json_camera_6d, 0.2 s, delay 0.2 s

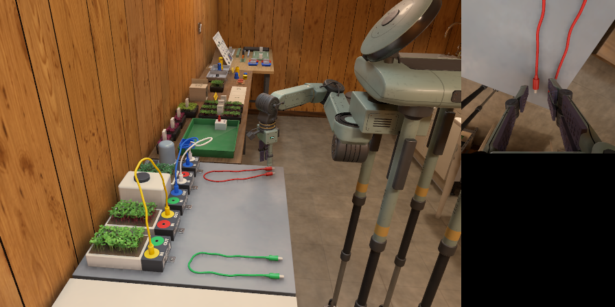R 149 23 1447, 4 86 51, -36 -46 81, 34. Base. Camera 751, 2 -89 -45
{"arm": {"position": [0.149, 0.023, 1.447], "rotation": [-0.933, 0.216, -0.287, -0.357, -0.459, 0.814], "gripper": 0.034}, "base": [0.000, 0.000, 0.000]}

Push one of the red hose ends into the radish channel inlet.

{"arm": {"position": [0.150, 0.069, 1.467], "rotation": [-0.940, 0.273, -0.205, -0.310, -0.436, 0.845], "gripper": 0.034}, "base": [0.000, 0.000, 0.000]}
